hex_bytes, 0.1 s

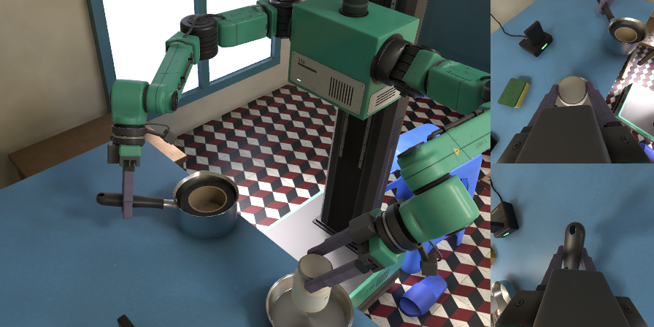R -233 694 707, -6 88 -47, -29 44 85, 31. L 117 612 493, -68 72 12, 17 -1 99, 55. Camera 754, 1 63 78, 100 -1 0

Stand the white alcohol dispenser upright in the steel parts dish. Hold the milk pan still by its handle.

800800800800800800FEE7F580780C80080080058B
